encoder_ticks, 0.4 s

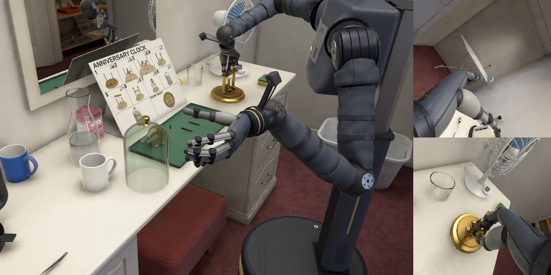R joints 76 69 -99 112 58 -103 151, 411 -431 135, 1 1 -100, -24 -97 -1, 7, tips 15 35 124, 24 57 125, 5 57 125, -10 43 56, -22 41 51. L joints -10 25 33 130 -20 -53 138, 447 562 389, 97 21 12, 19 -98 10, 96, tips 15 12 123, 21 -106 124, 4 -106 125, -13 -107 122, -28 -104 102. Torso joints 736. Camera 371 1229 762, 5 -86 -51, -99 -9 5
2911,2829,919,3326,2710,871,3770,7,15,35,124,24,57,125,5,57,125,-10,43,56,-22,41,51,1933,2329,2426,3532,1823,1446,3615,96,15,12,123,21,-106,124,4,-106,125,-13,-107,122,-28,-104,102,736

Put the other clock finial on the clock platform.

2922,2794,920,3263,2800,836,3877,11,15,32,124,24,60,125,5,60,125,-10,43,56,-22,41,51,1933,2329,2426,3531,1823,1448,3616,96,15,12,123,21,-106,124,4,-106,125,-13,-107,122,-28,-104,102,736
